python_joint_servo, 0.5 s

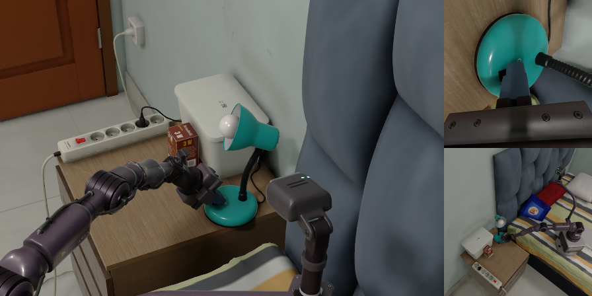R joints 7 89 7 36 -63 33 -7, 646 -136 8, 48 -47 -74, 53 -52 67, 0. Camera -603 -583 1260, 73 26 -64, 34 -94 2
arm.servo_j([0.129, 1.553, 0.118, 0.636, -1.096, 0.581, -0.123])
arm.gripper.move(0.000)

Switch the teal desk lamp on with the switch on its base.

arm.servo_j([0.109, 1.358, 0.096, 0.917, -1.176, 0.558, 0.027])
arm.gripper.move(0.013)
